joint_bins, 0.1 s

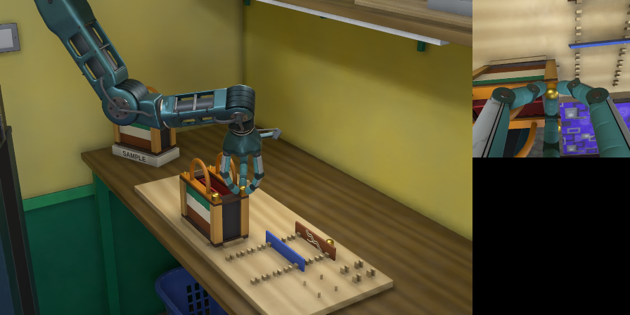R joints 20 24 77 41 -104 91, 499 -82 163, 0 0 -100, -20 -98 0, 17, tips 0 -17 153, 15 9 153, -14 8 154. Torso joints 823. Base. Camera 332 -1420 813, 10 91 -39, 99 -12 -1

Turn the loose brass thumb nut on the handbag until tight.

128 128 129 128 128 128 0 128 132 126 123 125 124 133 125 125 128 128 128 128
